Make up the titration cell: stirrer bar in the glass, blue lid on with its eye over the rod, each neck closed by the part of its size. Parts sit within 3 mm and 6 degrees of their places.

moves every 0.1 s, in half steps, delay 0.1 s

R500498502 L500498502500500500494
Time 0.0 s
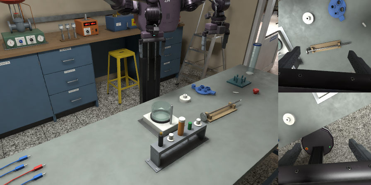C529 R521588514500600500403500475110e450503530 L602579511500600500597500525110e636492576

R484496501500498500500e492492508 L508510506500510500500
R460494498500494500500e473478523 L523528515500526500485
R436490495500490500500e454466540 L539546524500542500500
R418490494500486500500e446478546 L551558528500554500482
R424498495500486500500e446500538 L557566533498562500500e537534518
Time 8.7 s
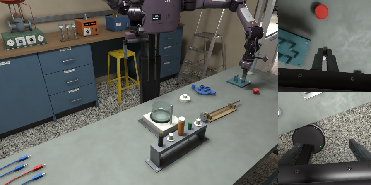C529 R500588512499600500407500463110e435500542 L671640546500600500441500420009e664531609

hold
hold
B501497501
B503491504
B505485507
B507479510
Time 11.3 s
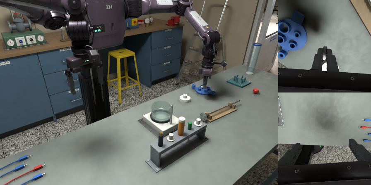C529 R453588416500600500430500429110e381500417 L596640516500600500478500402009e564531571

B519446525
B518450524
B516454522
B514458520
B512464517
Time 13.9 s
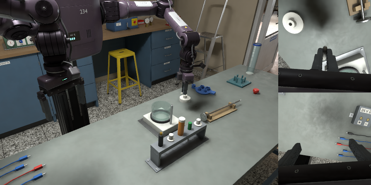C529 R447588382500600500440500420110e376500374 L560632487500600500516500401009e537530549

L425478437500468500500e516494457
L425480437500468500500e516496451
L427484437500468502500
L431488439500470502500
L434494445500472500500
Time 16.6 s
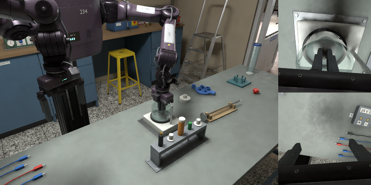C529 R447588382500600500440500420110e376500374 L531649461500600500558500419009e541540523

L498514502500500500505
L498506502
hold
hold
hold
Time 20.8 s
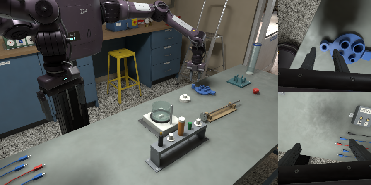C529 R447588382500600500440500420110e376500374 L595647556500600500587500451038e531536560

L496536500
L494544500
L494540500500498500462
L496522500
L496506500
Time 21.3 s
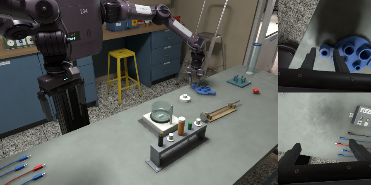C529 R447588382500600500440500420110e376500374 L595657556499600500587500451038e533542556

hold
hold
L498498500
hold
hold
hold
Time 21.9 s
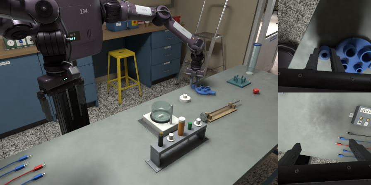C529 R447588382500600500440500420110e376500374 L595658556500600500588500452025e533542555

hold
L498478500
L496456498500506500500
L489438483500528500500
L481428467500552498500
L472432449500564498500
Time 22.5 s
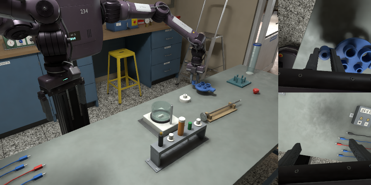C529 R447588382499600500440499420110e376500374 L593646553500600500575500434025e530535562

L467442436500566500500
L465454430500566502500
L463462428500566502500
L461466426498564500500
L461466424498564500500
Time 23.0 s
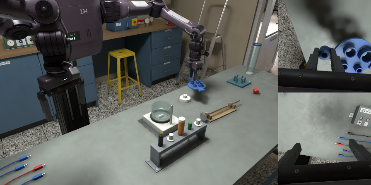C529 R447588382499600500440499420110e376500374 L583633532500600500516500401025e526532568

L459468424500566500500
L459472422500566500500
Re506500500 L459476422498564500500e517488477
L461476420498564502500e521484473
L461476422500566500500
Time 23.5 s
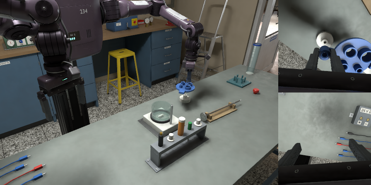C529 R447588382499600500440499420110e376500374 L574627513500600500460500408025e529529564

L459480424500566500500
L459480422498564502500
L457480420498564502500
L459480420500564500500
L459482422500566500500
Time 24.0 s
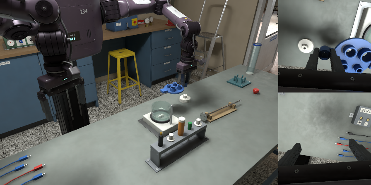C529 R447588382500600500440499420110e376500374 L562622489501600501411501455025e535527554

L457484422500566502500
L459484420498564502500
L459484420498564500500e519480431
L459486422500564500500
L459486422500564500500
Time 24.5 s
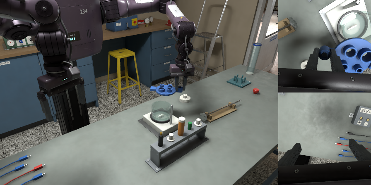C529 R447588382500600500440499420110e376500374 L552618469500600500400500510025e540522537

L459488422500566502500
L459490422498564502500
L461494426498562500500
L469498441500550500500
L476500457500536500500
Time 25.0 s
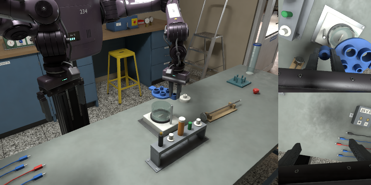C529 R447588382500600500440500420110e376500374 L542617449500600500422500563025e541520518

L487500479500520500500
hold
hold
hold
hold
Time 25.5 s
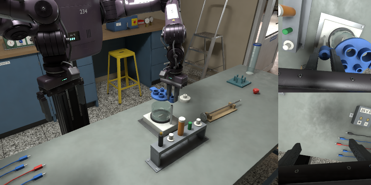C529 R447588382500600500440500420110e375500374 L541617446500600500428500569025e541520515

hold
L500508500
L500518500
L500524502
L498526504
L498528502
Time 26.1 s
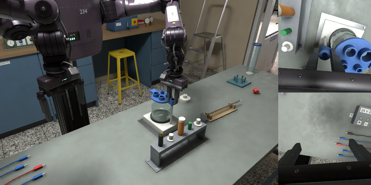C529 R447588382500600500440500420110e376500374 L541623446500600500428500569025e541522514

L498530502e499510484
L498528502
L498526502
L498522502
L498516502
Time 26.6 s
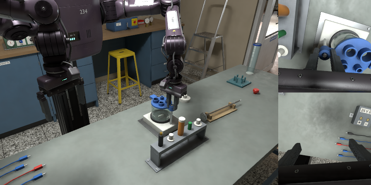C529 R447588382500600500440500420110e375500374 L541630446500600500428500569025e541525511

L500508502
hold
hold
L498500502500500500513
hold
hold
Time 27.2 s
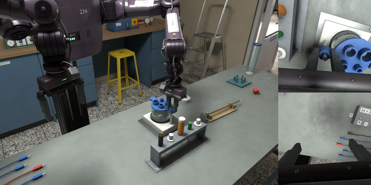C529 R447588382500600500440500420110e376500374 L541632446500600500428500569025e541526511

hold
hold
L500498502
L500496502
L498484502
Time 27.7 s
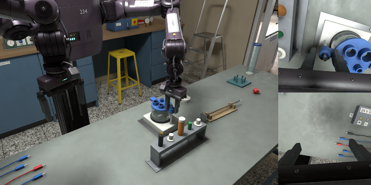C529 R447588382500600500440500420110e376500374 L541632446500600500428500569038e541526511

L498470502
L500456502
L498448498500498500500
L493442474500488500500
L490440448500476500497
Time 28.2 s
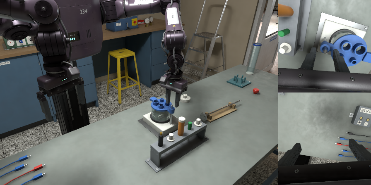C529 R447588382500600500440500420110e376500374 L541620444500600500425500567038e540521512

L489448423500472500500
L486464413500472500500
L484480409500470500497e470496409
L484494409500470500497e460496402
L486514411500470500500e452510400
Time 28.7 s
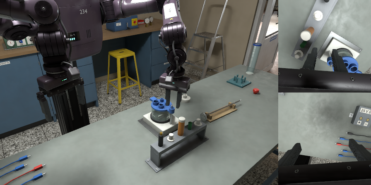C529 R447588382500600500440500420110e376500374 L537612417500600501409499541032e534518490

L487536421498470500500
L491556442498472498500
L494568464498476498500
L499562484498480500497
L500544498498486500500
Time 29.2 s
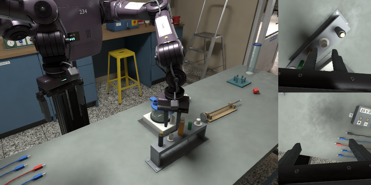C529 R447588382500600500440500420110e375500374 L535626405499600500402499520029e524529474

L500522504
hold
L500500504
hold
L500502504500498500500
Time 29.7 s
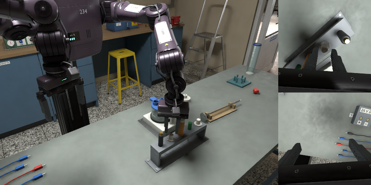C529 R447588382500600500440500420110e375500374 L535630405500600500401500517029e524531474

L500514504
L500528506
L500534506
L500530504500500500471
L500518504
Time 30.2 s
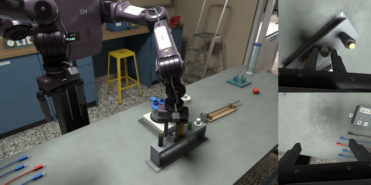C529 R447588382500600500440500420110e375500374 L535637405500600500401499516029e522536472

L500506504
hold
hold
hold
hold
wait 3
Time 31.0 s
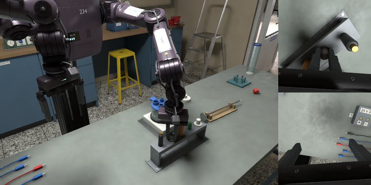C529 R447588382500600500440500420110e375500374 L535638405500600500401500516017e522536472

L500500508
hold
hold
hold
L500486506
L500470506
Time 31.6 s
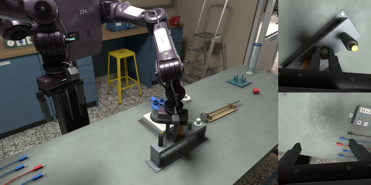C529 R447588382500600500440500420110e375500374 L535637405500600500401500516017e523536473

L500452506
L500440508
L497428520
L490420536
L487428560
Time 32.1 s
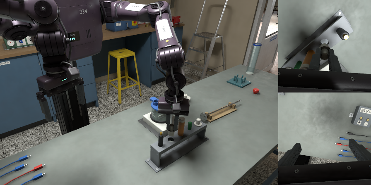C529 R447588382500600500440500420110e375500374 L535622408500600500401500516017e528525480

L485446577500500500500e535454568
L480464589e531456573
L478476597e529468579
L478488599
L480498599
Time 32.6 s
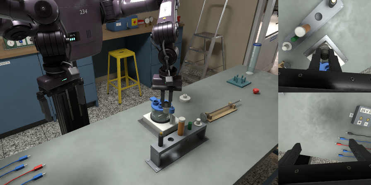C529 R447588382500600500440500420110e375500374 L530611430501600499401501516017e538515502

L480506599
L478510597
L480518591
L482522581
L485526559
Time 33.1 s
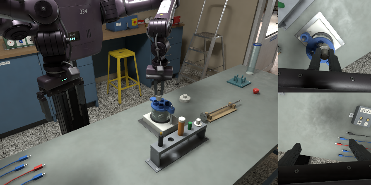C529 R447588382500600500440500420110e376500374 L525614456500600500401500516017e541518524

L490526538
L495516518
hold
hold
hold
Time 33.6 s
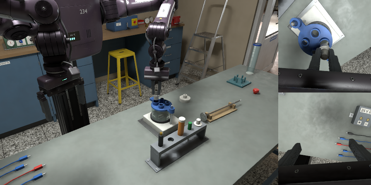C529 R447588382500600500440500420110e376500374 L523618462500600500401500516017e541520528

hold
hold
L498498500
L498498498
hold
hold
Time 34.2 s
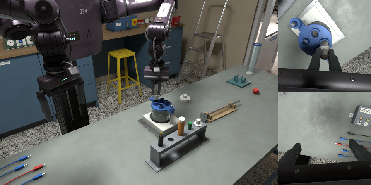C529 R447588382500600500440500420110e376500374 L523618462500600500401500516017e541520528

hold
L498504500
L498510498502502500500
L498514498
L498516500500500500500
L500518502
